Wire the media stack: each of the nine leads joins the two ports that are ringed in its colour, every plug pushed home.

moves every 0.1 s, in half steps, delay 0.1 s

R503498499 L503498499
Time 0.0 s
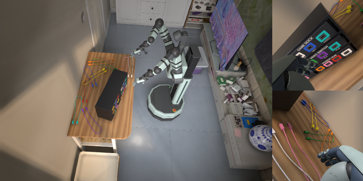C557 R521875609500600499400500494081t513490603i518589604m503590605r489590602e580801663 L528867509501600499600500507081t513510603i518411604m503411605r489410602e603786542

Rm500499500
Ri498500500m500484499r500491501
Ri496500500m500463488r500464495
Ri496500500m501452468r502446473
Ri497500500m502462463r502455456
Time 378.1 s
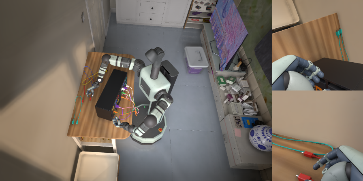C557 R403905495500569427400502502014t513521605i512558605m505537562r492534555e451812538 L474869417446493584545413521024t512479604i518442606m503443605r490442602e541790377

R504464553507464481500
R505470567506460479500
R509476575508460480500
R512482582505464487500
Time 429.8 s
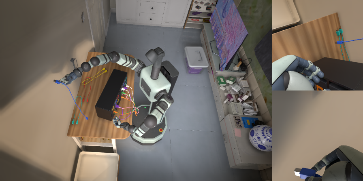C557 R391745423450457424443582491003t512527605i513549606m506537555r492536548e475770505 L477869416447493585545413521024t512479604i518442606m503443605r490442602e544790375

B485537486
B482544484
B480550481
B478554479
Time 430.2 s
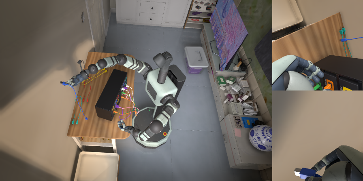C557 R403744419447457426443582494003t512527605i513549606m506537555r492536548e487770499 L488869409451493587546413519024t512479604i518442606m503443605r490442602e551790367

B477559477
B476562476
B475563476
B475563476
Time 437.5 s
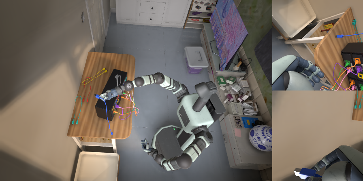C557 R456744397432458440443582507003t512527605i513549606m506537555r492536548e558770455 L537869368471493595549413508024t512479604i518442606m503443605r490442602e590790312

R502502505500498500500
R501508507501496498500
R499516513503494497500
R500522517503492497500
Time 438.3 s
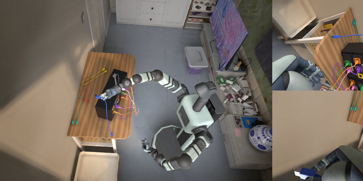C557 R456752401438464431446584505003t512527605i513549606m506537555r492536548e556772463 L537869368471493595549413508024t512479604i518442606m503443605r490442602e590790312

R524530525505486493500
R531530525507488492500
R535528525507492492500
R537528526506494490500
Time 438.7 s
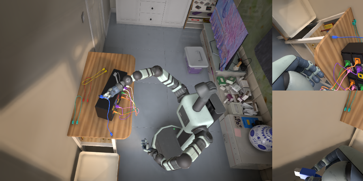C557 R461760407443470424449586503003t512527605i513549606m506537555r492536548e557774475 L537869368471493595549413508024t512479604i518442606m503443605r490442602e590790312

R542528525507496488500
R543528526507498488500
R543528526505500487500
R547528528506500485500
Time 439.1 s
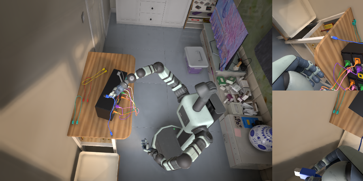C557 R471767413442479421458591507003t512527605i513549606m506537555r492536548e561774487 L537869368471493595549413508024t512479604i518442606m503443605r490442602e590790312

R552528527506502485500
R553530528503502486500t501511497
R554532531500502489500t501510497
R556538533497500492500
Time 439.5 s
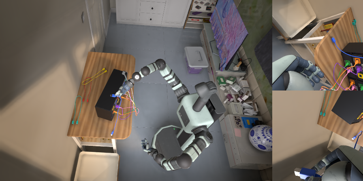C557 R480774418440487421467594510003t512527605i513549606m506537555r492536548e564775494 L537869368471493595549413508024t512479604i518442606m503443605r490442602e590790312

R557540534490498498500t501512497i502488496m500500499
R559546537486494503500t501513496i502487495
R560552539481490510500t501515496i502485495r500500499
R557550536477488514500t502516495i503484494m500500499
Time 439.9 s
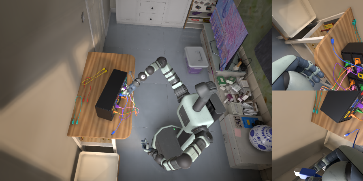C557 R492783426442480421466594501003t512527605i513549606m506537554r492536548e570784509 L537869368471493595549413508024t512479604i518442606m503443605r490442602e590790312

R537532521485490509500t502518494i503482493
R515510506
R504500495500498500500t502516495i501484494
Rt502511497i502488496r500501500
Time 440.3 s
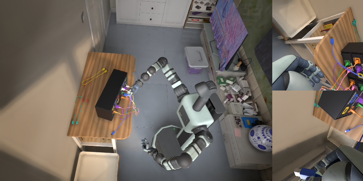C557 R498789430447470420462592491003t512528605i513549606m506537553r492536547e575797520 L537869369471493595549413509024t512479604i518442606m503443605r490442602e590790312

Rt501510497i501490497
Rr500500501
Rm500500501
hold
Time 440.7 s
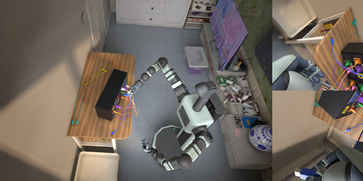C557 R498789430447470420462592491003t512528605i513550606m506537553r492536547e575797520 L537869369471493595549413508024t512479604i518442606m503443605r490442602e590790312

R501496498
hold
hold
hold
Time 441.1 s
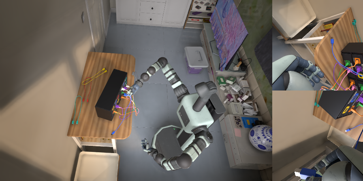C557 R498788430447470420462592491003t512528605i513550607m506537554r492536548e575797520 L537869368471493595549413508024t512479604i518442606m503443605r490442602e590790312

R511506504495496502500
R519518512490492503500
R528536522484484502500
R537550530480478503500
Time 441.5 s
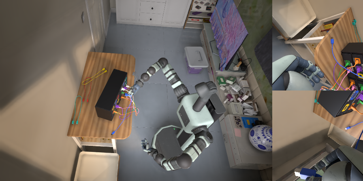C557 R501793432453464420461590482003t512528605i513550607m506537554r492536548e579804524 L537869368471493595549413508024t512479604i518442606m503443605r490442602e590790312

R544564540477474504500
R548576541480474503500
R544582540489480500500
R537586537501486496500
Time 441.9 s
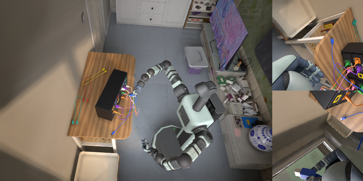C557 R510806440466452419465586464003t512528605i513550607m506537554r492536548e589817530 L537869369471493595549413509024t512479604i518442606m503443605r490442602e590790312

R528588533514494493500
R520592530523502492500
R510596528530510489500
R501594524534514486500
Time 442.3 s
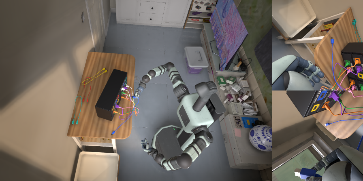C557 R515827447466464413470592474003t512528605i513550607m506537554r492536548e598826532 L537869369471493595549413508024t512479604i518442606m503443605r490442602e590790312

R490590520533520481500t502511497i502487496
R478588517533526477500t502513496i502486495m500500499
R465584512524532473500t502511497i502487496
R454576507514536471500t502513496i503486495r500500499
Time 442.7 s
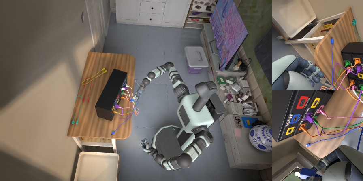C557 R510848452448491415483599501003t512528605i513549606m506537554r492536548e597824532 L537869369471493595549413509024t512479604i518442606m503443605r490442602e590790312

R447568502503540471500t502515495i503485494
R442556500493544474500t502516495i503483494
R442546498487544478500t502518494i502482493
R448538496484542481500i502481493
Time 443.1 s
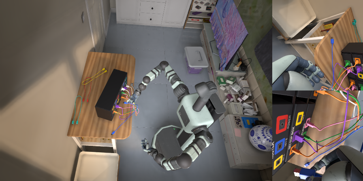C557 R497863453424505435505600502003t512528605i515549606m506537553r492536547e583817528 L537869369471493595549413509024t512479604i518442606m503443605r490442602e590790312

R458528496482536486500t502516495i501483494
R467520497485530490500t502512497i501488496
R477512497490520494500t502510497i502489496
R486506497494512498500t502511497r500500501e483504489
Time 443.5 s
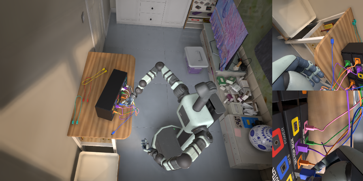C557 R487869453411507456514598487003t512527605i513549606m506537553r492536547e571814521 L537869369471493595549413509024t512479604i518442606m503443605r490442602e590790312

R496502499496506499500m500500501
hold
hold
hold
R500498500502502501500
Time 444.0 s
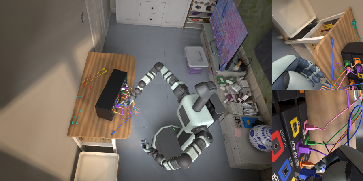C557 R486870453410507458514598484003t512527605i513549606m506537554r492536548e571814521 L537869369471493595549413509024t512479604i518442606m503443605r490442602e590790312

R497498503503502503500
R492496503505504504500
R491496505507504505500
R492496503507504505500
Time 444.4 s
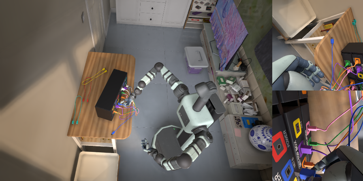C557 R484869454409506460513598486003t512527605i513549606m506537554r492536548e570814520 L537869369471493595549413508024t512479604i518442606m503443605r490442602e590790312

R497498503503504503500
R499498502
hold
hold
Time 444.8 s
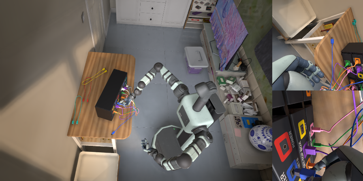C557 R483869455407505462510599489003t512527605i513549606m506537554r492536548e569814519 L537869368471493595549413508024t512479604i518442606m503443605r490442602e590790312

R500498500500498500500
R500496500501496498500
R497496501
R497498503500500500500
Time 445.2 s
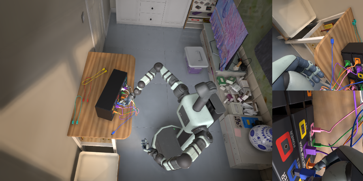C557 R482869455408506461511599489003t512527605i513549606m506537554r492536548e569814519 L537869369471493595549413508024t512479604i518442606m503443605r490442602e590790312

R497500501
R498498499
R498498499
R497498501
